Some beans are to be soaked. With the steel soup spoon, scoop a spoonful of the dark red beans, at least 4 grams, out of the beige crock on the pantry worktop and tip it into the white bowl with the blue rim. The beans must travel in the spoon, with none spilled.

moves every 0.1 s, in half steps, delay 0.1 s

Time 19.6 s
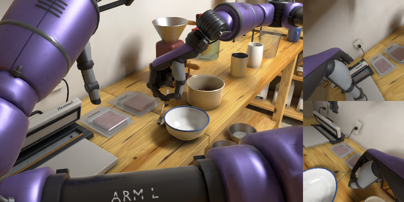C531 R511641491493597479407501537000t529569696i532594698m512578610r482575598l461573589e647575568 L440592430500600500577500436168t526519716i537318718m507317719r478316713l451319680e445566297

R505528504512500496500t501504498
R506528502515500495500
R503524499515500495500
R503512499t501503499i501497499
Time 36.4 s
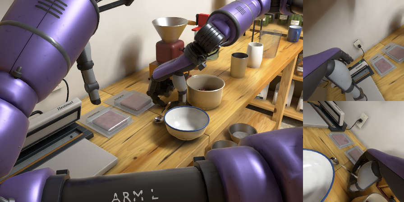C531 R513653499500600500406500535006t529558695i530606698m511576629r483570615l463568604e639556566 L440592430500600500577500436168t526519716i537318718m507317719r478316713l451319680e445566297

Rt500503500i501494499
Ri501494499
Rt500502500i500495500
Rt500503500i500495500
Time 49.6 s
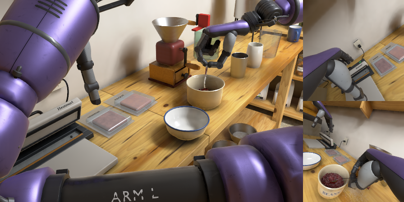C531 R557621528462590478408467523000t529568695i533591698m511577619r483572606l462570596e737561562 L440592430500600500577500436168t526519716i537318718m507317719r478316713l451319680e445566297

hold
hold
Rl501500500
hold
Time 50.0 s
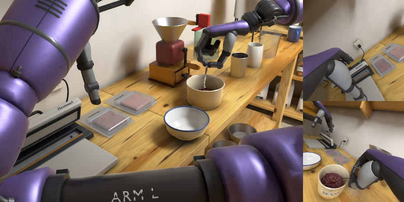C531 R557621528462590478408467523000t529568695i533591698m511577619r483572606l462570596e737561562 L440592430500600500577500436168t526519716i537318718m507317719r478316713l451319680e445566297

hold
hold
hold
hold
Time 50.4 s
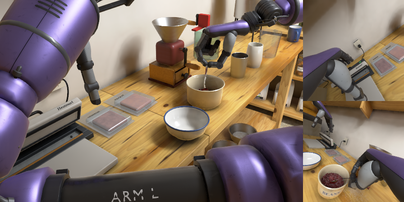C531 R557621528462590478408467523000t529568695i533591698m511577619r483572606l462570596e737561562 L440592430500600500577500436168t526519716i537318718m507317719r478316713l451319680e445566297

hold
hold
Ri500498499
hold
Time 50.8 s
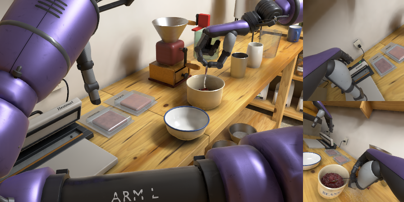C531 R557621528462590478408467523000t529568695i533591698m511577619r483572606l462570596e737561562 L440592430500600500577500436168t526519716i537318718m507317719r478316713l451319680e445566297

R501494496
R502486494
R501474492
R501462492499502497500
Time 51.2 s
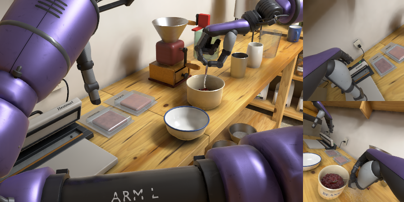C531 R557619528462590478408467523000t529568695i533591698m511577619r483572606l462570596e737561562 L440592430500600500577500436168t526519716i537318718m507317719r478316713l451319680e445566297

R503450492497506497500
R505438493492512497500
R509430493488518498500e478476507
R513426494488522498500e483472507
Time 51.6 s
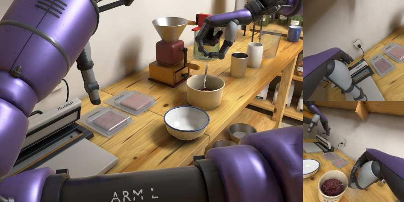C531 R558607527462590477410470532000t529568695i533591698m511577619r483572606l462570596e737559562 L440592430500600500577500436168t526519716i537318718m507317719r478316713l451319680e445566297

R513426494489524496500
R512432496487522495500r501500500
R508450494491514495500
R506468496495508496500
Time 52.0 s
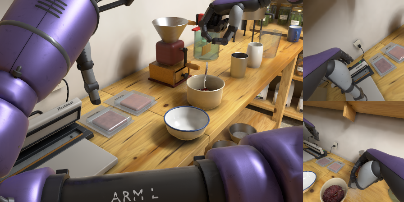C531 R560592526459588475417475550000t529568695i533591698m511577619r483572606l462570596e737554562 L440592430500600500577500436168t526519716i537318718m507317719r478316713l451319680e445566297

R503484497
R501494498498500499500r499500500
hold
hold
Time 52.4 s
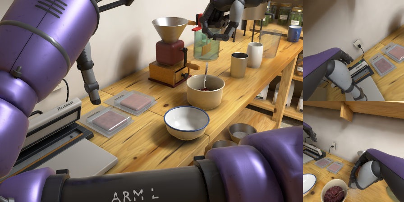C531 R560589526460588475418477553000t529568695i533591698m511577619r483572606l462570596e736553562 L440592430500600500577500436168t526519716i537318718m507317719r478316713l451319680e445566297

hold
hold
Rt500497503i499506506m500499505
Rt497475518i497533521m499501535r500500501l500500501
Rt498443524i503566523m497529576r500499503l500499503
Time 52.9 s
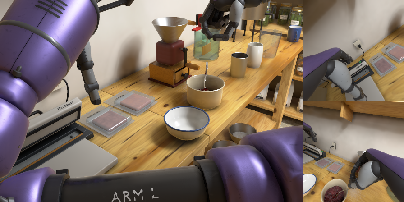C531 R560589526460588475418477553000t529566698i532596703m511575624r483572606l462570596e736553562 L440592430500600500577500436168t526519716i537318718m507317719r478316713l451319680e445566297

Rt497432516i506565512m497583587r500501505
Rt500442501i510550498m501599555r499501506l501500503
Ri507524496m503569517r499500504l501500503
Ri504512497m503530500r500499503l501500503
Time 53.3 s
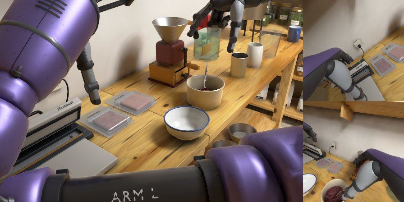C531 R560589526460588475418477552158t526488718i539676720m509667720r482573612l462570600e736553562 L440592430500600500577500436168t526519716i537318718m507317719r478316713l451319680e445566297

Rr500499502l500500503
Rr500499502l501499502
Rr500499502l501499502
Rr500499501
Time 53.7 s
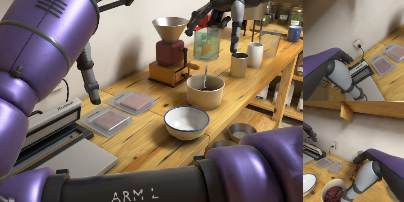C531 R560589526460588475418477553168t527481716i542683718m511683719r482571615l462569603e736553562 L440592430500600500577500436168t526519716i537318718m507317719r478316713l451319680e445566297

Rt500503501i500493501m500496500
R503498499498502499500t500511501i500484501m500488500
R504498499496506499500t500511501i500486500m500487500
R506498500494512498500t500512500i500488500m500487500
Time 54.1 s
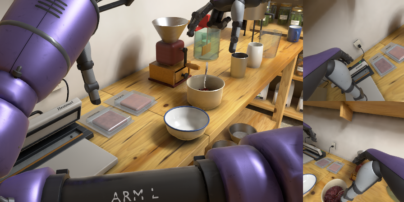C531 R560589526460588474419478554156t527490718i541669719m511674719r482571616l463568604e736553562 L440592430500600500577500436168t526519716i537318718m507317719r478316713l451319680e445566297

R506500500492518497500t500512500i500487500m500487500
R506500502488520498500t500513500i500487500m500487500
R508500503486522497500t500513500i500488500m500488500
R508500503487522495500t500512500i500487500m500488500
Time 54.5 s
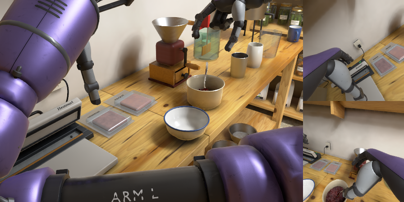C531 R561590526457586474426483564127t527503718i541655719m511659719r482571616l463568604e735552562 L440592430500600500577500436168t526519716i537318718m507317719r478316713l451319680e445566297

R508500503489522494500t500511500i500487500m500488500
R506500502489522494500t500511500i500488500m500488500
R508500503487522495500t500510500i500488500m500488500
R508500503487522495500t500510500i500488500m500488500e462478512
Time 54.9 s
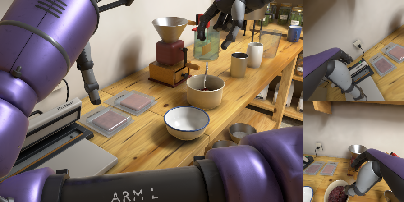C531 R562590528454585473440493580092t527520718i541636719m511641719r482571616l463568604e732551563 L440592430500600500577500436168t526519716i537318718m507317719r478316713l451319680e445566297

R508500503489522494500t500510500i500488500m500488500
R506500500489522494500t500510500i500488500m500488500
R508500501487522493500t500510500i500489500m500488500
R508500503487522495500t500510500i500495500m500488500
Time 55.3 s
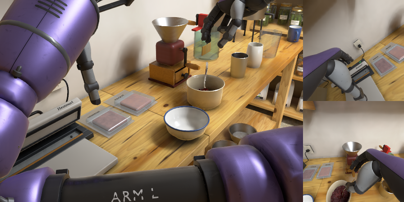C531 R563591528451583473455503589063t527533718i541620719m511625719r482571616l463568604e729547564 L440592430500600500577500436168t526519716i537318718m507317719r478316713l451319680e445566297

R508498503487522495500t500510500i500497500m500495500
R506500500487522493500t500511500m500496500
R506500500487522493500t500501500i500497500r500500499l500500499
R506500502489522494500t500501500i500499500r500499500l501500500
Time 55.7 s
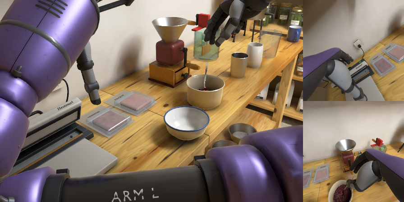C531 R565591529449581473470513595045t527545718i541616719m511617719r482571616l463568604e724545566 L440592430500600500577500436168t526519716i537318718m507317719r478316713l451319680e445566297

R508500503489522496500t500502500
R506500500487522495500t500507499i500499500m500499500r500500497l501500498
R506500500487522495500t500501500i500501500m501500500r500501500l500500501
R506498502487522493500t499501500i500501500m500501500r500500501l500500501e457478508
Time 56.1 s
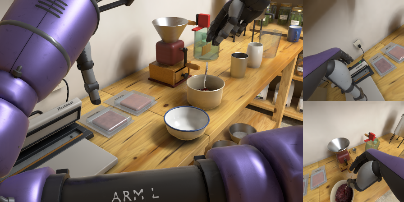C531 R566591530445580474491525596039t527549717i541614719m511614719r483570614l463568603e719542567 L440592430500600500577500436168t526519716i537318718m507317719r478316713l451319680e445566297

R508500501487522493500m500501500
R508500501487522495500
R506500502487522495500
R506500502487522495500
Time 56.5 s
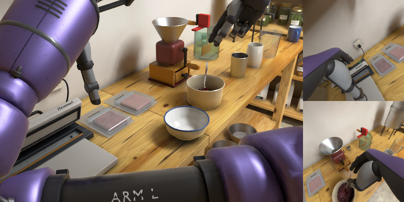C531 R567592531443579476509535593040t526549718i541615719m511615719r483570616l463568604e714538567 L440592430500600500577500436168t526519716i537318718m507317719r478316713l451319680e445566297

R506500500487522495500
R508504501487522495500
R508510501487522495500
R508518501487522495500
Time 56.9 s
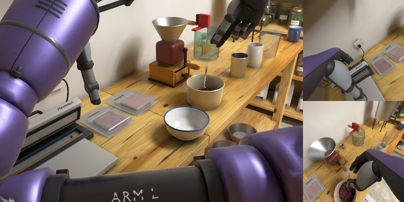C531 R568593532441578478526544586040t526549718i541615719m511615719r483570616l463568604e710536568 L440592430500600500577500436168t526519716i537318718m507317719r478316713l451319680e445566297

R507522498487522495500e468496506
R510522497487522495500
R509520499489522496500
R511524500487522495500
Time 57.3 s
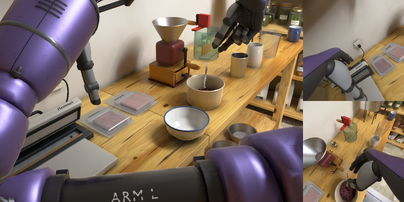C531 R569597533440577481540550576040t526549718i541615719m511615719r483570616l463568604e707536568 L440592430500600500577500436168t526519716i537318718m507317719r478316713l451319680e445566297

R509526499487522495500
R510524497487522495500
R510522497487522495500
R507524498488520498500
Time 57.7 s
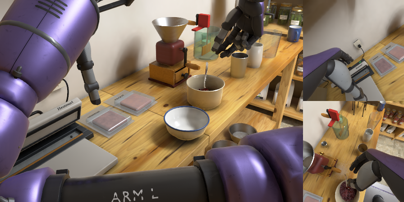C531 R571604533439577484556557560040t526549718i541615719m511615719r483570616l463568604e704537569 L440592430500600500577500436168t526519716i537318718m507317719r478316713l451319680e445566297

R504524499488518498500
R499524496491512497500
R491524495494508498500
R487522495
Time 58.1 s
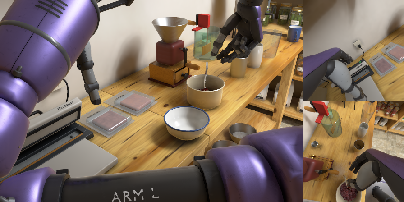C531 R571610533438577486564560548040t526549718i541615719m511615719r483570616l463568604e702539570 L440592430500600500577500436168t526519716i537318718m507317719r478316713l451319680e445566297

R487518495e466502505
R491514495
R495508496
R499502497
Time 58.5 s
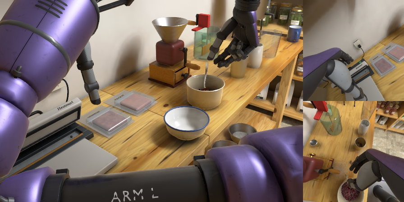C531 R568614532438578486565560547040t526549718i541615719m511615719r483570616l463568604e698539570 L440592430500600500577500436168t526519716i537318718m507317719r478316713l451319680e445566297

hold
hold
hold
hold
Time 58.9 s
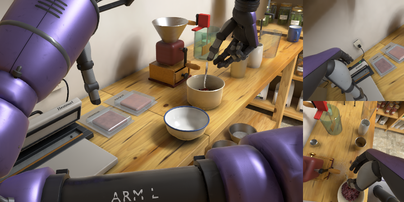C531 R568614532438577486565560547040t526549718i541615719m511615719r483570616l463568604e698539570 L440592430500600500577500436168t526519716i537318718m507317719r478316713l451319680e445566297

hold
hold
hold
hold
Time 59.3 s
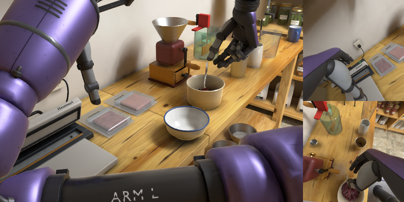C531 R568614532438577486565560547040t526549718i541615719m511615719r483570616l463568604e698539570 L440592430500600500577500436168t526519716i537318718m507317719r478316713l451319680e445566297

hold
hold
R499500502496498499500t500502500i500498500m500498500
R495502509492494499500i500499500m500499500
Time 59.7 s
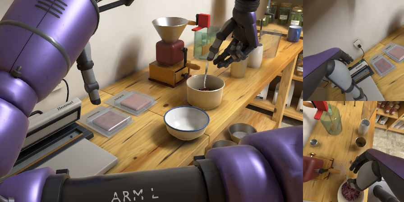C531 R568614532438578486565560547040t526549718i541615719m511615719r483570616l463568604e698539570 L440592430500600500577500436168t526519716i537318718m507317719r478316713l451319680e445566297

R492506518485490499500t501505499i500498499m500498499r500501496l501501497
R490510524481488500500t500501500i500499500m500499500r500501500l501500500
R488512523481486500500t500503500i500498500m500499500r500500499l501500499
R487514519485488499500t500504499i500498500m500498500r500500495l500501496
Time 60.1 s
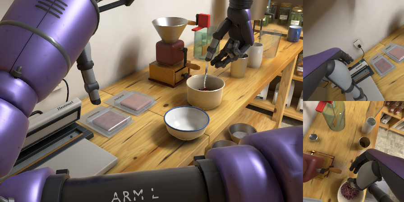C531 R566616536442576472562564545035t526552717i541613719m511613719r483571615l463569603e701543571 L440592430500600500577500436168t526519716i537318718m507317719r478316713l451319680e445566297

R487514508491494501500t500499500i500501500m500500501r500500501l500500501
R487516495t500502500i500499500m500499500r500500501l500500501
R489514490t500498501m500499500r500500504l501499504
R491514488502502501500t500501500i500499500r500500501l501500501
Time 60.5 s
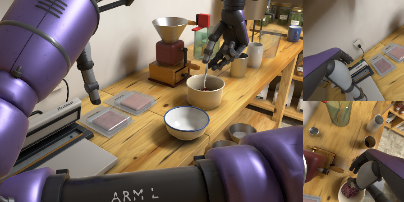C531 R563619537444574463561567543033t526554717i541612719m511613719r483570614l463569603e700546572 L440592430500600500577500436168t526519716i537318718m507317719r478316713l451319680e445566297

R494510492t500498500r500500501l500500501
R495506496
hold
R501498496
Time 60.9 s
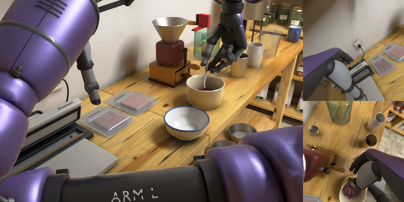C531 R561622536443574464561567543033t526553717i541611719m511611719r483570615l462568604e698546572 L440592430500600500577500436168t526519716i537318718m507317719r478316713l451319680e445566297

Rl501500500
hold
hold
hold
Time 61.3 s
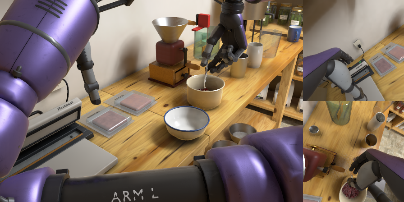C531 R561622535443574464561567543033t526553717i541611719m511611719r483570615l463568604e698547572 L440592430500600500577500436168t526519716i537318718m507317719r478316713l451319680e445566297

hold
hold
hold
hold
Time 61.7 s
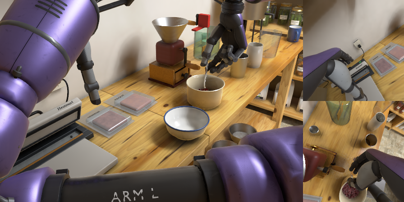C531 R561622535443574464561567543033t526553717i541611719m511611719r483570615l463568604e698547572 L440592430500600500577500436168t526519716i537318718m507317719r478316713l451319680e445566297

hold
Rt500504500i500496500m500496500
hold
Ri500496500m500495500
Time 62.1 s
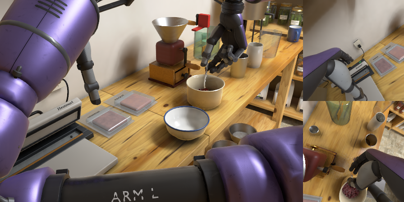C531 R561622535443574464561567543028t526555717i541609719m511609719r483570615l463568604e698547572 L440592430500600500577500436168t526519716i537318718m507317719r478316713l451319680e445566297

Rt500503500i500496500m500495500
Rt500503500i500496500m500495500
Rt500503500i500496500m500495500
Rt500503500i500496500m500495500
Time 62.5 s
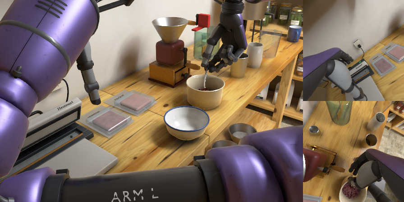C531 R561622535443574464561567543019t527559717i541604719m511603719r483570615l463568604e698547572 L440592430500600500577500436168t526519716i537318718m507317719r478316713l451319680e445566297

Rt500503500i500496500m500495500
Rt499503500i500496500m500495500
Rt499503500i500496500m500495500
Rt500504500i500495500m500495500
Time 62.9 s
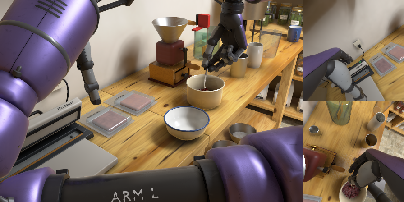C531 R561622535443574464561567543009t526562717i541599719m511596719r483570615l463568604e698547572 L440592430500600500577500436168t526519716i537318718m507317719r478316713l451319680e445566297

Rt500504500i500495500m500496500
Rt500504500i500495500
Rt500501500i500500499
Rt501504499i499499499m500498499r500500498l500500498
